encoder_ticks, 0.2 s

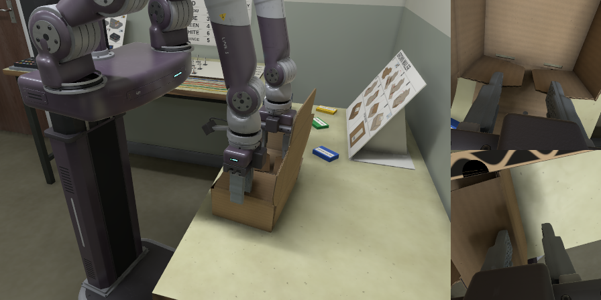R joints -9 57 -7 116 -1 15 8, 432 -132 104, -1 0 -100, 2 -100 0, 37. L joints -13 41 28 94 -2 16 -74, 428 109 85, 1 1 -100, -100 -2 -1, 53. Torso joints 794. Base. Camera 660 -697 549, -37 79 -49, 90 43 1
1947,2697,1964,3363,2041,2222,2143,37,1905,2520,2371,3116,2020,2227,1210,53,794,0,0,2048

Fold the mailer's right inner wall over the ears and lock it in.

1929,2706,1965,3351,2058,2226,2143,44,1908,2542,2372,3101,2039,2226,1187,54,793,0,0,2048
